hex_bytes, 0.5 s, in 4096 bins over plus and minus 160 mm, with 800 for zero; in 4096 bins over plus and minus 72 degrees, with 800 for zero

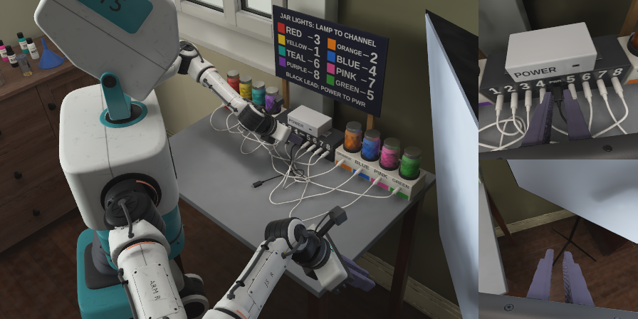R 188 849 632, 62 76 17, 27 0 -96, 17. L 102 964 1290, 52 70 49, 69 0 -73, 19. Base. Camera 1801, -5 62 78, 100 9 0

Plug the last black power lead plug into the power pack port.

800800800800800800DE97998106438696E15BDDA3800800800
